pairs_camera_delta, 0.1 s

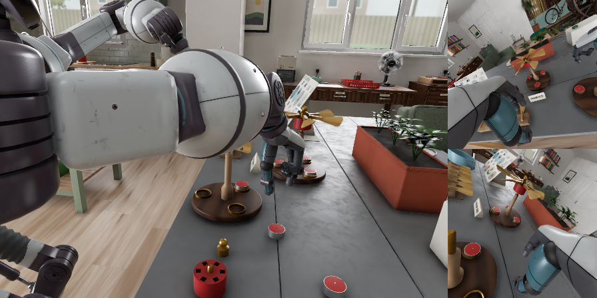R 138 84 706, -3 94 34, 79 -18 58, 33, tips 21 21 153, 22 95 154, 9 54 93. L -68 -161 950, -3 94 34, -98 4 -20, 52, tips 21 -21 153, 34 -94 155, 9 -94 155. Base. Camera 406, 3 -94 -34

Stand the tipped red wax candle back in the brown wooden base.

R: position x=+0 y=+0 z=+1 rotation rx=+0.2 ry=+0.1 rz=-0.1 grip=+1 thumb thumb_x=+0 thumb_y=+0 thumb_z=+0 index index_x=+0 index_y=+0 index_z=+0 middle middle_x=+0 middle_y=+0 middle_z=+1 | L: position x=+0 y=+0 z=+0 thumb thumb_x=+0 thumb_y=+0 thumb_z=+0 middle middle_x=+0 middle_y=+0 middle_z=+0 | base forward=+0 left=+0 turn_left=+0.0
